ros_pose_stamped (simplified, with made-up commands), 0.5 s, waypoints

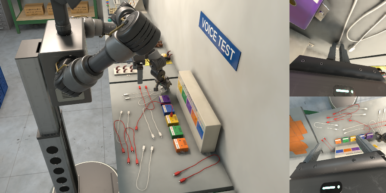R 345 -176 474, 0 0 -100, 0 100 0, 110. L 636 299 17, 42 27 -87, -54 84 0, 13. Base. Camera 180 -1137 1086, 16 78 -60, 98 -20 0
right_pose: {position: {x: 0.3449, y: -0.1763, z: 0.4737}, orientation: {x: 0.000, y: 1.000, z: 0.001, w: 0.001}}
right_gripper: {position: 0.1100}
left_pose: {position: {x: 0.6362, y: 0.2993, z: 0.0169}, orientation: {x: -0.271, y: 0.927, z: 0.074, w: 0.247}}
left_gripper: {position: 0.0126}
base: {forward: 0.0000, left: 0.0000, turn_left: 0.000}

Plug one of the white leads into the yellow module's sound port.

right_pose: {position: {x: 0.3445, y: -0.1765, z: 0.4737}, orientation: {x: 0.000, y: 1.000, z: 0.001, w: 0.001}}
left_pose: {position: {x: 0.6332, y: 0.2925, z: 0.0406}, orientation: {x: -0.274, y: 0.926, z: 0.071, w: 0.249}}
left_gripper: {position: 0.0000}
